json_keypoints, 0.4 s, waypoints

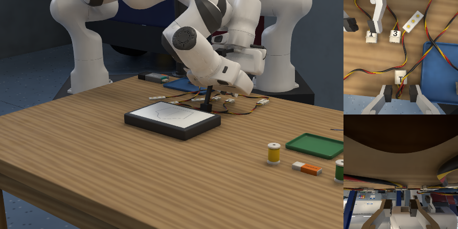R 591 136 35, -56 45 -70, -63 -78 0, 28. L 468 151 33, 37 -26 -89, -59 -81 0, 28. Camera 2221 6 520, -95 -2 -32, -1 100 -3
{"right": {"points": [657.4, 82.2, 118.4, 605.5, 155.1, 35.0, 575.5, 117.9, 34.8]}, "left": {"points": [423.2, 182.5, 140.0, 454.1, 131.4, 33.2, 482.0, 170.0, 33.4]}}

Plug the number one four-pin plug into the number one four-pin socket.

{"right": {"points": [657.0, 82.0, 102.6, 605.5, 155.2, 19.1, 575.5, 118.1, 18.7]}, "left": {"points": [427.7, 178.5, 126.2, 458.1, 127.6, 19.2, 486.0, 166.2, 19.3]}}
